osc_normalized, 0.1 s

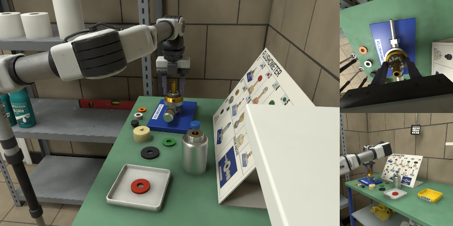R 704 297 106, 1 1 -100, 100 0 1, 47. Base. Camera 786 -557 477, -10 88 -47, 99 11 -1

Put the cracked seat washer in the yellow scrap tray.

[0.000, 0.000, 0.075, 0.000, 0.000, 0.000, 0.19, 0.000, 0.000, 0.000]
